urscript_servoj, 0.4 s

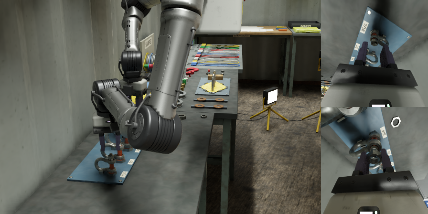R joints 73 37 -131 122 45 -59 -155, 293 -177 138, 0 0 -100, -98 21 0, 32. L joints 7 26 -51 114 22 -98 162, 295 116 106, 0 0 -100, 96 29 0, 35. Torso joints 760. Base. Camera -77 1221 597, 18 -94 -31, -98 -18 -2
servoj([1.2715, 0.6517, -2.2783, 2.1367, 0.7886, -1.0329, -2.6966]) # right
rq_move(167) # right
servoj([0.1151, 0.4541, -0.8851, 1.9965, 0.3768, -1.7020, 2.8312]) # left
rq_move(161) # left
set_torso([0.760])
set_base([0.000, 0.000, 0.0000])

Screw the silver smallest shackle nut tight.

servoj([1.2504, 0.6403, -2.2796, 2.1035, 0.7784, -1.0167, -2.6994]) # right
rq_move(255) # right
servoj([0.0595, 0.4089, -0.8265, 1.9367, 0.3190, -1.6668, 2.7642]) # left
set_base([0.000, 0.000, 0.0001])
